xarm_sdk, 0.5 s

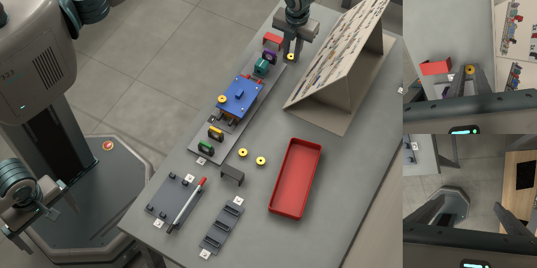R 436 -221 1024, 0 0 -100, 0 -100 0, 128. L 472 653 896, 0 0 -100, 98 22 0, 23. Base. Camera 1054 -260 2198, -39 34 -86, 72 69 -5
right.set_servo_cartesian([436.2, -220.9, 1024.5, 179.9, 0.1, -0.1])
right.set_gripper_position(850)
left.set_servo_cartesian([472.1, 653.0, 896.2, -179.8, -0.3, 102.5])
left.set_gripper_position(156)
base.move(0.0, 0.0, 0.0)

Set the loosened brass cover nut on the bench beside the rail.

right.set_servo_cartesian([436.4, -220.5, 1024.5, 180.0, 0.2, -0.1])
left.set_servo_cartesian([472.3, 653.4, 895.7, -179.8, -0.3, 102.5])
left.set_gripper_position(251)
base.move(-0.1, 0.1, 0.0)
